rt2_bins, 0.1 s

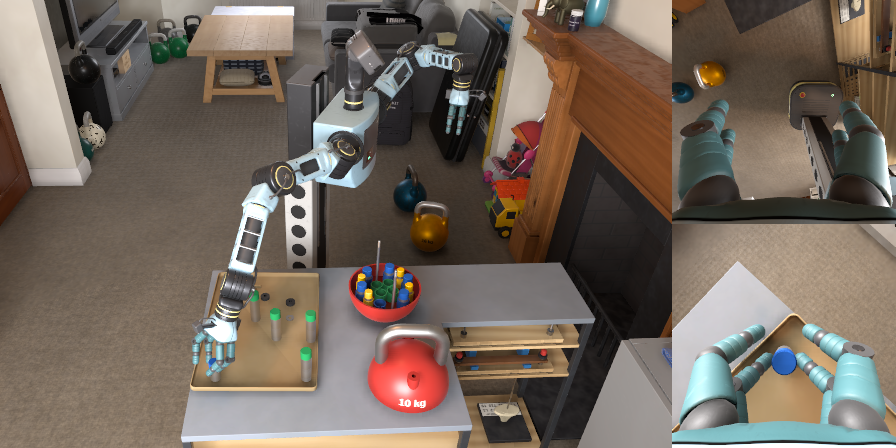R -70 -856 70, -22 -43 -88, -90 44 0, 38, tips 19 -27 131, 19 27 131, -19 20 131, -19 -19 132. L 366 271 307, 0 0 -100, 0 -100 0, 112, tips 19 66 131, 19 -66 131, -19 -66 131, -19 66 131. Base. Camera 505 -1710 1158, -24 80 -56, 96 30 2

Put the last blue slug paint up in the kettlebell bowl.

0 143 135 132 128 127 148 167 128 128 128 128 128 128 128 128 128 128 128 128 128 128 128 128 128 128 0 128 128 128 128 128 128 128 128 128 128 128 128 128 128 128
